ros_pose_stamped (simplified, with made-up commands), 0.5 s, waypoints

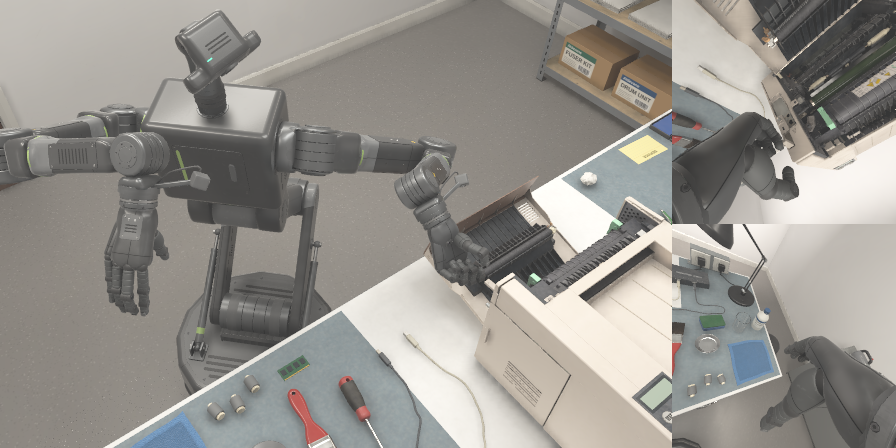R 472 23 388, 0 0 -100, 100 0 0, 96, tips 15 -12 123, 21 106 124, 4 106 125, -13 107 122, -28 104 102. L 277 605 274, 70 71 8, -6 -6 100, 16, tips 16 -19 107, 20 -56 98, 6 -43 74, -10 -40 66, -21 -39 59. Camera 1076 442 1264, -66 -11 -74, -16 99 0
right_pose: {position: {x: 0.4722, y: 0.0228, z: 0.3879}, orientation: {x: -0.707, y: -0.707, z: -0.001, w: 0.001}}
right_gripper: {position: 0.0960}
right_thumb: {thumb_x: 0.0149, thumb_y: -0.0120, thumb_z: 0.1231}
right_index: {index_x: 0.0211, index_y: 0.1056, index_z: 0.1242}
right_middle: {middle_x: 0.0039, middle_y: 0.1063, middle_z: 0.1253}
right_ring: {ring_x: -0.0126, ring_y: 0.1067, ring_z: 0.1216}
right_little: {little_x: -0.0282, little_y: 0.1043, little_z: 0.1022}
left_pose: {position: {x: 0.2771, y: 0.6048, z: 0.2740}, orientation: {x: 0.257, y: 0.626, z: 0.681, w: 0.280}}
left_gripper: {position: 0.0161}
left_thumb: {thumb_x: 0.0162, thumb_y: -0.0186, thumb_z: 0.1067}
left_index: {index_x: 0.0200, index_y: -0.0559, index_z: 0.0982}
left_middle: {middle_x: 0.0061, middle_y: -0.0435, middle_z: 0.0740}
left_ring: {ring_x: -0.0101, ring_y: -0.0403, ring_z: 0.0658}
left_little: {little_x: -0.0211, little_y: -0.0392, little_z: 0.0593}

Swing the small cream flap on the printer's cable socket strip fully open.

right_pose: {position: {x: 0.4728, y: 0.0270, z: 0.3868}, orientation: {x: -0.707, y: -0.708, z: 0.001, w: 0.000}}
left_pose: {position: {x: 0.2839, y: 0.6158, z: 0.2727}, orientation: {x: 0.258, y: 0.632, z: 0.676, w: 0.277}}
left_gripper: {position: 0.0255}
left_thumb: {thumb_x: 0.0161, thumb_y: -0.0193, thumb_z: 0.1063}
left_index: {index_x: 0.0161, index_y: -0.0761, index_z: 0.1081}
left_middle: {middle_x: 0.0061, middle_y: -0.0435, middle_z: 0.0742}
left_little: {little_x: -0.0215, little_y: -0.0393, little_z: 0.0594}
